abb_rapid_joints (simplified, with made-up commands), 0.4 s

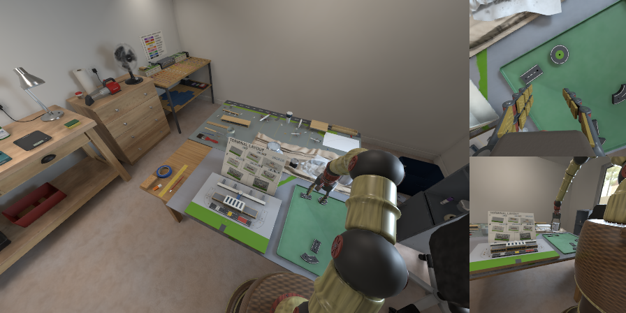R joints 22 36 34 72 1 38 22, 631 -236 123, -1 1 -100, -70 -72 0, 69. Torso joints 265. Base. Camera 59 198 1048, 67 8 -74, 12 -99 0
MoveAbsJ [21.7,36.4,33.8,71.9,0.9,38.2,21.9], v10, fine, tool0;
g_MoveTo 69.1;
Set_torso [265.1];
Set_base [0.0,0.0,0.0];

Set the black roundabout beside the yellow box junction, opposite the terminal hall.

MoveAbsJ [26.8,47.2,29.3,60.9,0.7,42.3,4.1], v300, fine, tool0;
Set_base [0.2,0.2,0.0];
